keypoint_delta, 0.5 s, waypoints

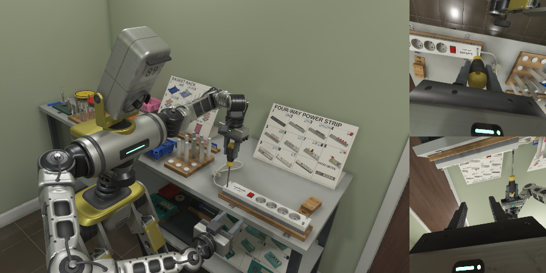R 119 647 721, 62 0 78, -78 1 62, 50. L 133 579 1017, 0 100 0, -74 0 67, 33. Base. Camera 793, 2 45 89, 100 -5 0

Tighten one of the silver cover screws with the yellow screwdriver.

R501500500499500500499499500 L499501501524500504479500496 B500500500
